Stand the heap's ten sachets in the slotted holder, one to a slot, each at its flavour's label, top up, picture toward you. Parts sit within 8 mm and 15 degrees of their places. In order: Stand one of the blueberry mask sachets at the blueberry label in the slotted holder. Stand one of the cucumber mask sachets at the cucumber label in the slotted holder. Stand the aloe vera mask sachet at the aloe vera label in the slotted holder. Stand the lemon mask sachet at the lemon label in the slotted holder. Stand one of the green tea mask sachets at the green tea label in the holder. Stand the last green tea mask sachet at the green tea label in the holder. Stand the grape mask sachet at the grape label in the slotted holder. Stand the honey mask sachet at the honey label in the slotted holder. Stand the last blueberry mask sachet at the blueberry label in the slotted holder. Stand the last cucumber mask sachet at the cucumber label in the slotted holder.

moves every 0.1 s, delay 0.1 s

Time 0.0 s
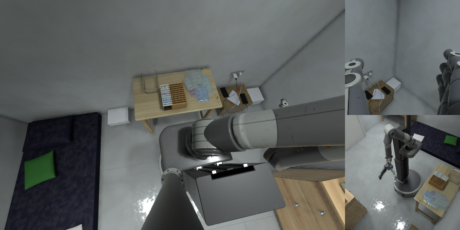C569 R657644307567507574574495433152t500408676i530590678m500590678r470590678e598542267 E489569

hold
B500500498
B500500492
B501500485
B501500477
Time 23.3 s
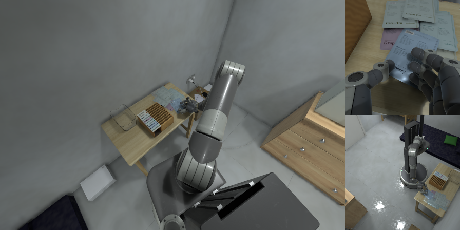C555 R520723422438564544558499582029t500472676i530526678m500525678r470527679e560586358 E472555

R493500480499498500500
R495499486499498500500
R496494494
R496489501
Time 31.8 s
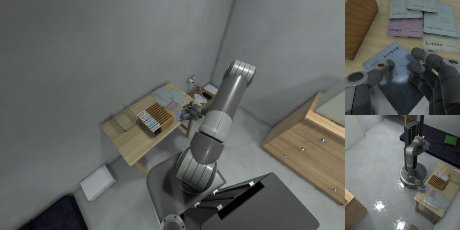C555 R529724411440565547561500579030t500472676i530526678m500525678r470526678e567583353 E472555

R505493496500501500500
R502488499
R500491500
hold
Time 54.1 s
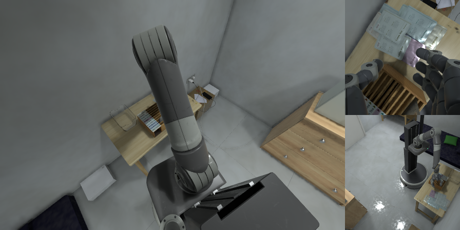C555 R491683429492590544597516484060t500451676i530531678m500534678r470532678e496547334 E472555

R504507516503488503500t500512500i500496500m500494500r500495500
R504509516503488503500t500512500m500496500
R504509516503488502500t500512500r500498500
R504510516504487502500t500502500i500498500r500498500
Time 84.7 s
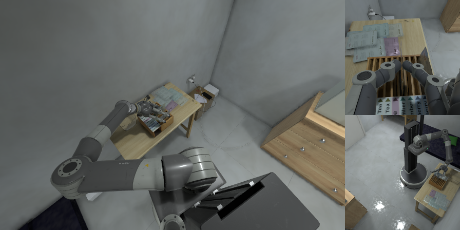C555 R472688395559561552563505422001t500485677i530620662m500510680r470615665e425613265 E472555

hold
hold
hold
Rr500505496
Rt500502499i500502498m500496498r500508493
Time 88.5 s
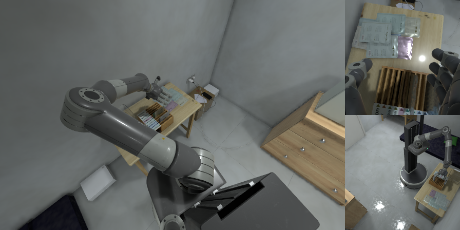C555 R479679420529586542581502441113t500427676i530563678m500563678r470564678e446567307 E472555

R509503527495486509500t500508499i500488500m500487500r500488500
R508504525496486509500t500509499i500488500m500488500r500488500
R508504523497485509500t500510499i500488500m500488500r500488500
R508505521498486508500t500510500i500488500m500488500r500488500
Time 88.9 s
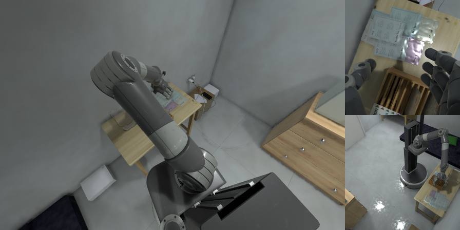C555 R482681431509591540591508460090t500436676i530549678m500549678r470550678e468557326 E472555

R507506520500486507500t500511500i500488500m500488500r500488500
R506507519500486507500t500511500i500488500m500488500r500488500
R506507518501487506500t500511500i500488500m500488500r500488500
R507507517502487506500t500512500i500488500m500488500r500488500
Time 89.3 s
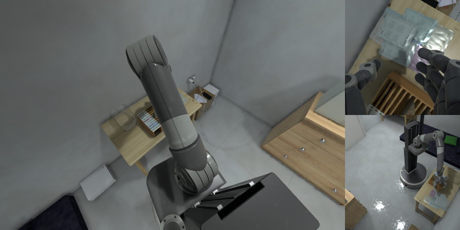C555 R485684439493591540596516479064t500448676i530535678m500535678r470536678e487554338 E472555

R505509516502486506500t500512500i500495500m500495500r500489500
R506509516503487505500t500512500i500495500m500495500r500495500
R506510515504487504500t500512500i500497500m500496500r500496500
R505510514505487504500t500512500
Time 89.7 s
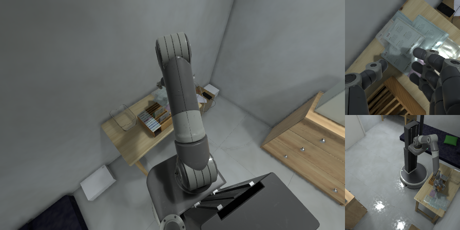C555 R487688447480589541597523499044t500461676i530527678m500528678r470527678e506557347 E472555

R505510515505487504500t500512500m500498500
R505510515506487504500t500501500i500498500m500499500r500499500
R504511514507487504500t500502500i500499500
R505510514507488503500t500501500
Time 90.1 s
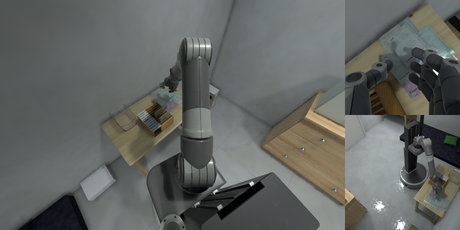C555 R489692453468584544594526520034t500468676i530525678m500526678r470525678e525564354 E472555

R505510515508488502500
R504511515509487502500t500501500
R505511515510487502500t500501500
R506511516511487501500t500503500
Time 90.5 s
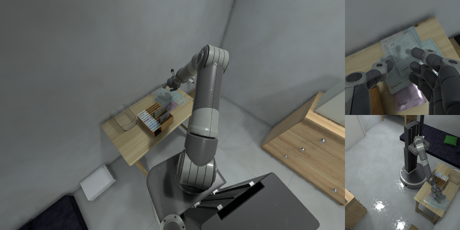C555 R491696460457577547588524541032t500470676i530525678m500525678r470525678e542575359 E472555

R505512516512486501500t500501500
R505512516512486500500t500501500e535538505
R506512516513486500500t500501500e528538504
R505512516513486499500e525540503
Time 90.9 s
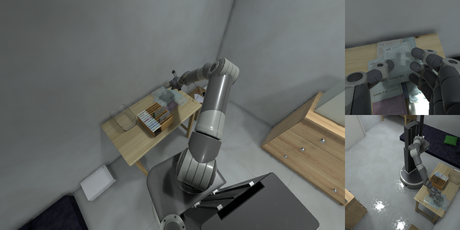C555 R493700468447569550577514562031t500471676i530525678m500525678r470525678e555590361 E472555

R505512516513487498500e522540502
R505511515512488498500
R503507508508493499500
R500503502503498500500
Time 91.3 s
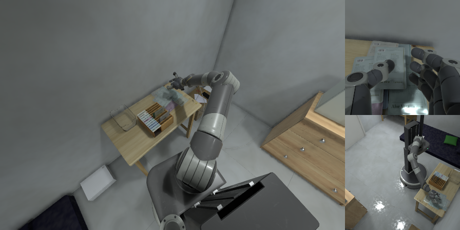C555 R495705474441562551566500575030t500472676i530525678m500525678r470525678e561604362 E472555

hold
hold
hold
hold
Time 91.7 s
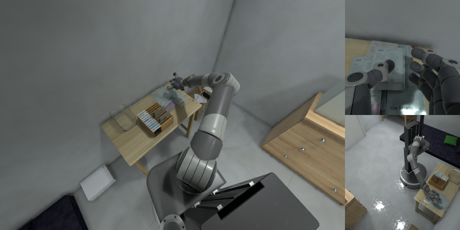C555 R495705474441562552566500575030t500472676i530525678m500525678r470525678e562604362 E472555

R501513508500501500500
R502525516500502500500
R501529517500503500500
R502525514
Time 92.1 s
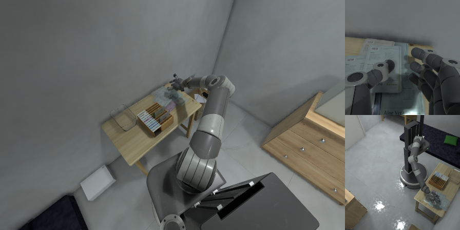C555 R495713479442562553568500574030t500472676i530525678m500525678r470525678e558613365 E472555

R502521508501502500500
R501518505
R500514502
R500511501
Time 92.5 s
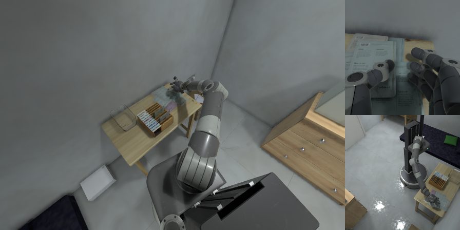C555 R496722482443561554569500573030t500472676i530525678m500525678r470525678e555622366 E472555

R500507500
R501503500
R505500502
R510500503
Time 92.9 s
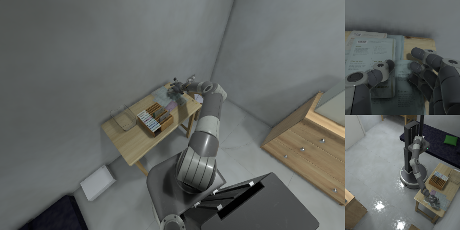C555 R497723483443561554569500573030t500472676i530525678m500525678r470525678e555624366 E472555

R517500501r500501500
R524500498499499500500
R529500492
R532500486500499499500
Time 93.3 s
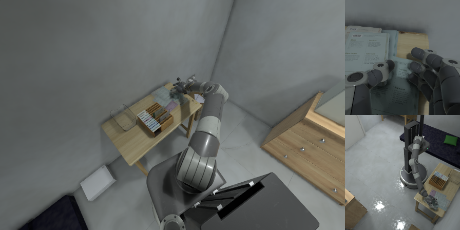C555 R506723481442562553568500573030t500472676i530525678m500525678r470525678e559623365 E472555

R533500481500499499500
R531500478499499500500
R529500476499498500500
R528500475
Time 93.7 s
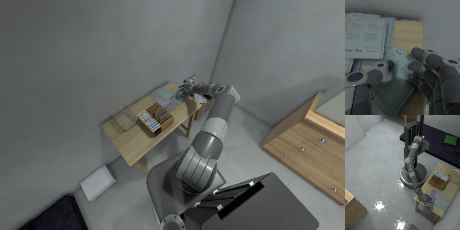C555 R520723472442563553567499574030t500472676i530525678m500525678r470526678e571619359 E472555

R528501474499499500500
R528501474499498500500
R527500473499498499500
R525500471
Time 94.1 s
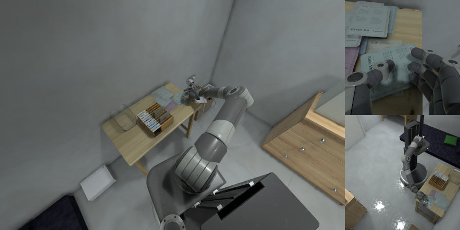C555 R533723461442563551566499575030t500472676i530525678m500525678r470526678e583615351 E472555

R521500469499499500500
R518500468499498500500
R512501465
R507500463499498500500
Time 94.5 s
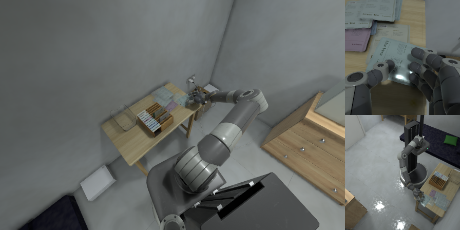C555 R541724446442564550565499576030t500472676i530525678m500525678r470526678e593611341 E472555

R505499463499498500500
R505500464
R504501467499499500500
R504500471499498499500
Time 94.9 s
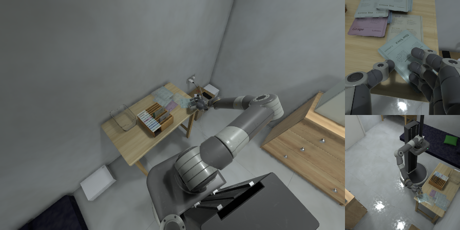C555 R543724430441565549564499577030t500472676i530525678m500525678r470526678e601607330 E472555

R503500478
R502499485
R500495492
R498490500
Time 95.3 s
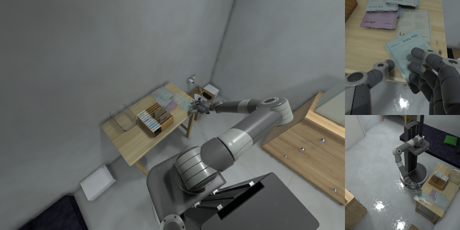C555 R544723423441565548563499578030t500472676i530525678m500525678r470526678e603605325 E472555

R491490508
R485492515
R481494519
R481495519
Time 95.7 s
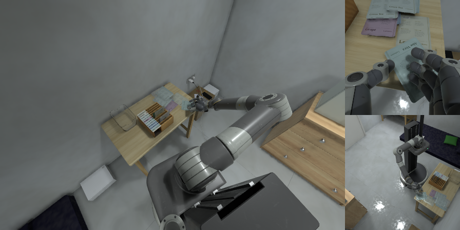C555 R539719428441565547562500578030t500472676i530525678m500525678r470526678e600602330 E472555

R488497512
hold
R500500500
R500500500
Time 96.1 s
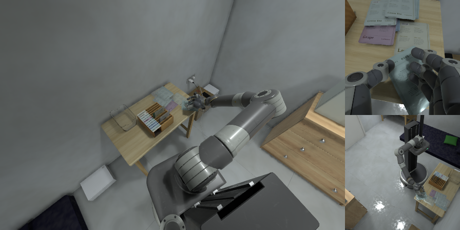C555 R535718432441565547562500578030t500472676i530525678m500525678r470526678e598602333 E472555

hold
hold
hold
R496506500500500501500
R494511501
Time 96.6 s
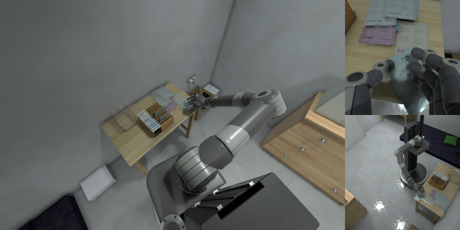C555 R535719432441565547562500578030t500472676i530525678m500525678r470526678e598604333 E472555

R495512501
R498510500
R500506500
R501502499
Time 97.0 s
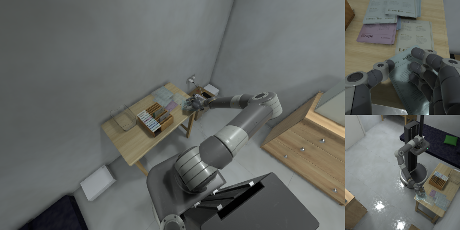C555 R534723432440565547562500578030t500472676i530525678m500525678r470526678e598608334 E472555

R504500496
R508500491
R513500486
R516500484
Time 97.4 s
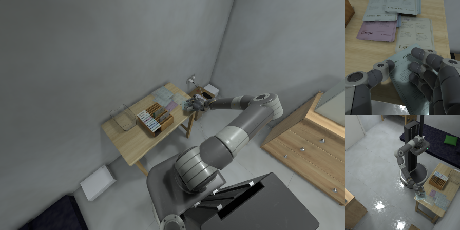C555 R536724429440565547562500578030t500472676i530525678m500525678r470526678e600607331 E472555

R514500485
R511499488
R506493494
R502488498
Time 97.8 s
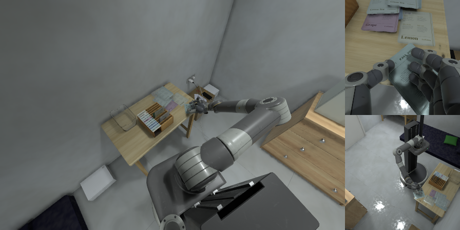C555 R542723423441565548563500578030t500472676i530525678m500525678r470526678e603605326 E472555

R499491500
hold
hold
hold
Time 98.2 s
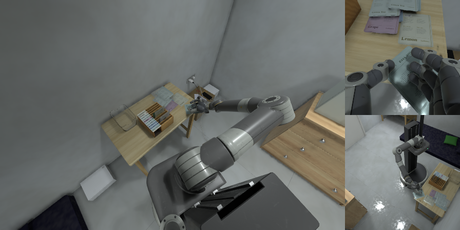C555 R542720423441565547562500578030t500472676i530525678m500525678r470526678e603603326 E472555

R498501507
R496503514
R495504517
R496503515
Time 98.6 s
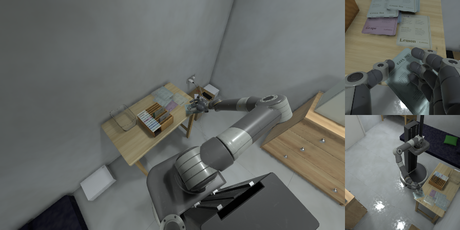C555 R541721427440565547562500578030t500472676i530525678m500525678r470526678e601605330 E472555

R497504509
R499506503
R500505500
R502503500
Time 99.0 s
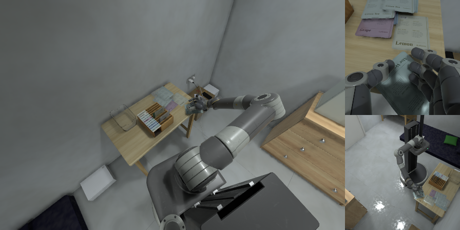C555 R540723431440565547562500578030t500472676i530525678m500525678r470526678e599607332 E472555

R505501502
R508500505
R510500506
R510499506
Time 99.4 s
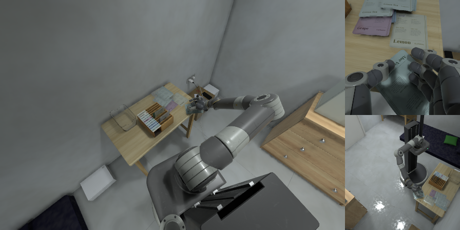C555 R542724432440565547562500578030t500472676i530525678m500525678r470526678e599608333 E472555

R506493504
R502488502
R500491500
hold
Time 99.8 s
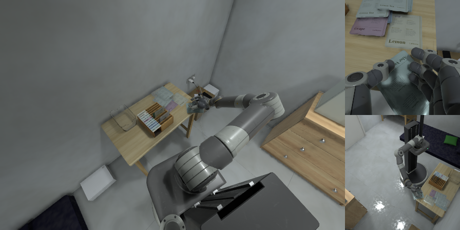C555 R545720434440565547562500578030t500472676i530525678m500525678r470526678e599605333 E472555

hold
hold
Ri500501500m500501500
Rt500491504i500514503m500510503r500513503
Rt500472507i500547504m500530506r500545504
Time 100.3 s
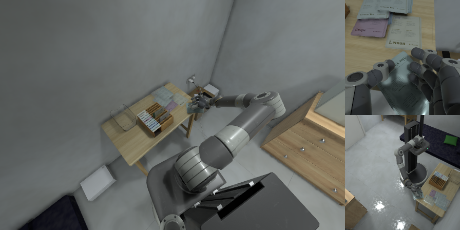C555 R545720434440565547562500578031t500472676i530526678m500526678r470526678e599605333 E472555

Rt500449504i500579491m500538505r500578492
Rt500450500i500582477m500550499r500583478
Rt500460495i500556476m500532497r500557476
Rm500522495
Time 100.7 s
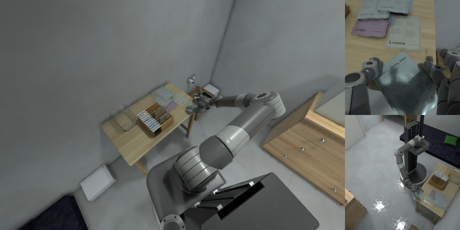C555 R545720433440565547562500578122t500426682i530606670m500571683r470607670e599605333 E472555

Rt500488496i500511492m500513496r500511491
Rt500493497i500505496m500510497
R502499498t500499498m500500499
R515500489499502503500t500508498m500490499
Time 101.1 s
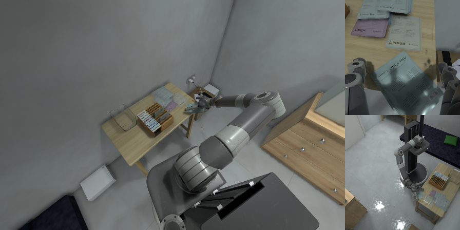C555 R545720433440565547562500578152t500410677i530625657m500589679r470625657e599605332 E472555

R530501479497504506500t500509499
R537501474497504508500t500510499m500490499
R537501475497504508500t500508499m500489499
R536502475497504508500t500508500m500488500
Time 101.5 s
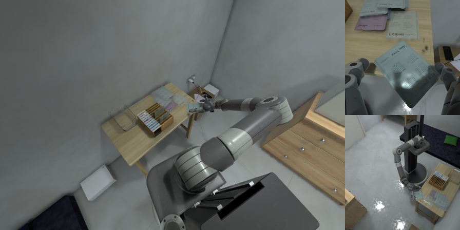C555 R557720425437561548566509574132t500420676i530624658m500576678r470625657e605606323 E472555

R536502475497504508500t500507500m500488500
R532502478496504509500t500507500m500487500
R526503483495505510500t500507500m500488500
R518504490495506512500t500507499m500488500
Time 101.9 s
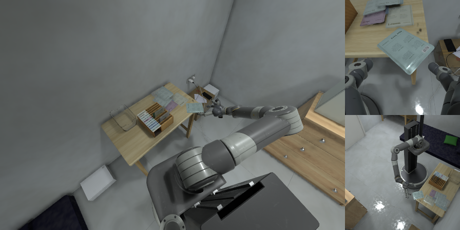C555 R572721415433556550569522569109t500429676i530624658m500561678r470625657e610609315 E472555

R512504496495507514500t500508499m500488500
R507505500494508515500t500509499m500488500
R505505502494508515500t500509500m500488500
R504505502494508515500t500510500m500488500
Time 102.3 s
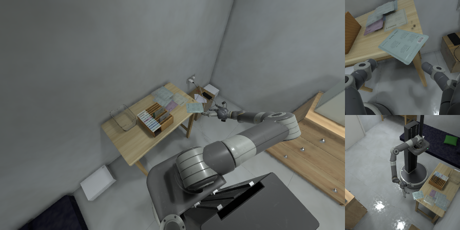C555 R577723413428546553570542558086t500437675i530624658m500547678r470625657e611618314 E472555

R504505502494509515500t500510500m500488500
R503505502494509515500t500510500m500488500
R503505501494508515500t500512500m500488500
R504505501494508515500t500512500m500495500
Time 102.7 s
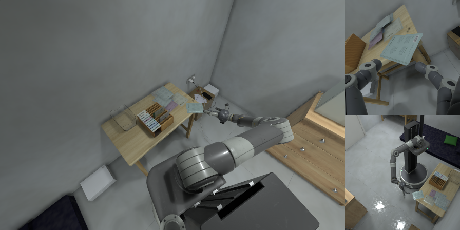C555 R579725414426534558564563544062t500448676i530624658m500533678r470625657e611626314 E472555

R503505502494509515500t500512500m500495500
R502507501494509515500t500512500m500497500
R501507501494509515500t500512500
R500507500494509515500t500512500
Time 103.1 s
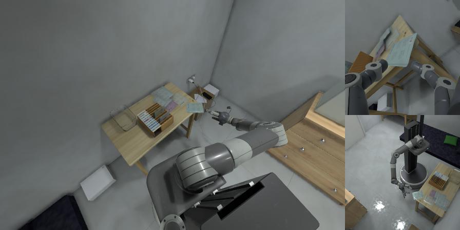C555 R580727415427523565552580529043t500461676i530624658m500527678r470625657e610634313 E472555

R499508500494508515500t500501500m500497500r500499501
R499508500494508515500t500499500i500498501m500496500r500497502
R498508500494509515500t500501500i500501499m500499500r500499500
R498508499494509515500t500504499i500499500m500499499r500499501
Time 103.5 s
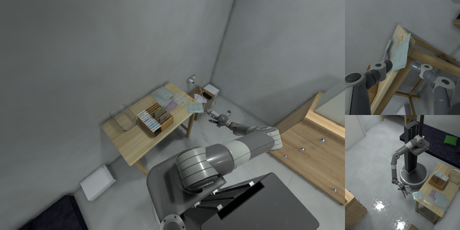C555 R580730415432514572534593515035t500466676i530622660m500524678r470623659e610641311 E472555

R498508500494509515500t500503500i500504496m500502500r500502498
R496507502494508514500t500505500e499514492
R494506505495507512500t500501500i500504497m500499500r500499501
R491504509497505508500i500502498r500499500
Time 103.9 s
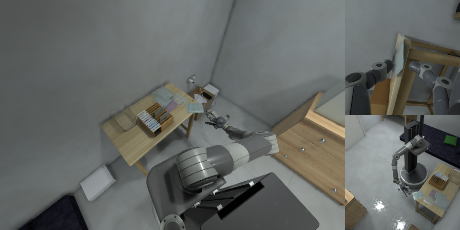C555 R579733416439506579514599503031t500470676i530620661m500525678r470621660e609647308 E472555

R487502513498503505500t500501500i500504496m500499500r500504496
R485501517498503504500t500502500i500503497m500502500
R485500518498502503500
R484500518498502503500
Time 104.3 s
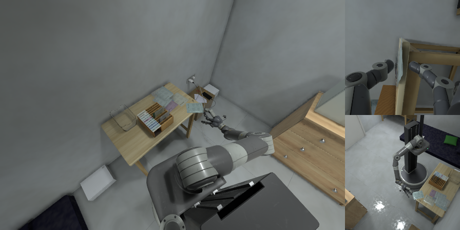C555 R573734422442504582505600499030t500471675i530624658m500524678r470624658e607650312 E472555

R485500517499502503500
R490500510
hold
R501499500
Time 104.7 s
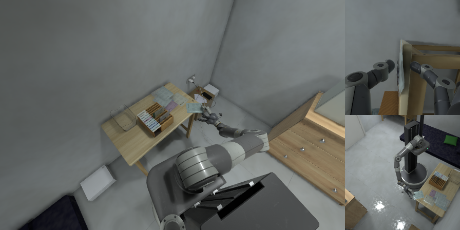C555 R568735428444503583502600497030t500472675i530624657m500526678r470624657e605651314 E472555

Rt500503500m500497500
Rt500504500m500496500
hold
Rt500504500m500496500
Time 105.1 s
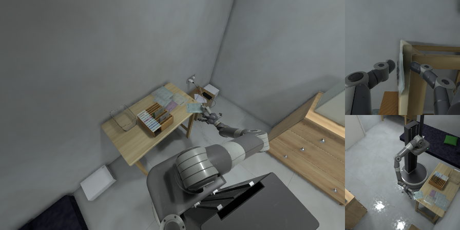C555 R568734428444503583502600497025t500474675i530624657m500523678r470624657e605651314 E472555

Rt500504500m500496500
Rt500504500m500496500
Rt500504500m500496500
Rt500504500m500496500
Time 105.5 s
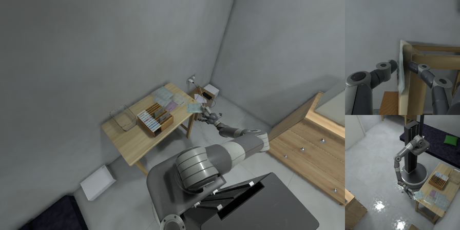C555 R568734428444503583502600497017t500479675i530624657m500519678r470624657e605651314 E472555

Rt500504500m500496500
Rt500504500m500496500
Rt500504500m500496500
Rt500504500m500496500
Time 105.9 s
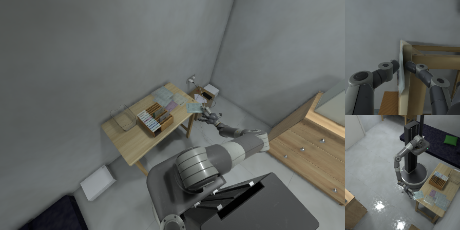C555 R568734428444503583502600497008t500483675i530624657m500514678r470624657e605651314 E472555

Rt500504500m500496500
Rt500504500m500496500
Rt500504500m500496500
Rt500504500m500495500
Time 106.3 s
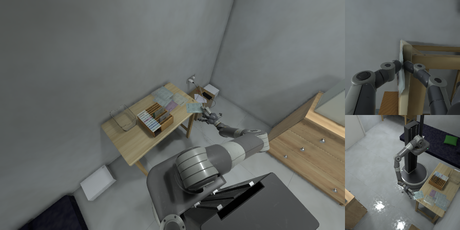C555 R568734428444503583502600497001t500487676i530624657m500511678r470624657e605651314 E472555

Rt500505500m500494500
Rt500505500m500493499
Rt500503499m500494498r500500501
Rt500505498i500496503m500492496r500496503
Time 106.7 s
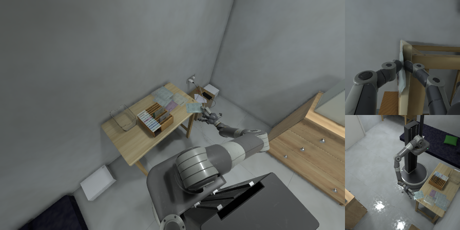C555 R568734428444503583502600497001t500487677i530624657m500511680r470624657e605651314 E472555

Ri500494505r500495505
Ri500494505r500493506
Ri500496504m500491497
Ri500497503r500498502
